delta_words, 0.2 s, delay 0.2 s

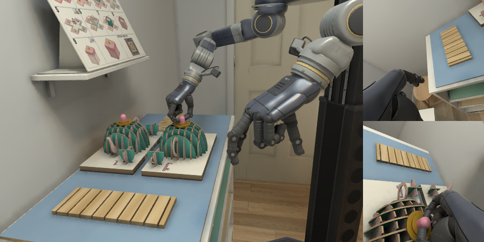R -18 304 891, -1 100 -1, -82 -2 -58, 7, tips 18 31 106, 18 61 108, 6 45 63, -10 43 56, -22 42 51. L 138 213 435, 0 100 1, 100 0 10, 96, tips 15 12 123, 24 -105 125, 6 -106 126, -10 -40 66, -21 -39 60. Base. Camera 436, -2 32 95, 100 6 0

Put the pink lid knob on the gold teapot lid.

R right 0 open 3t500497500i499502500m500500500r500500500l500500500 L right 0t500500500i500499500m500500500r500500500l500500500 B500500500
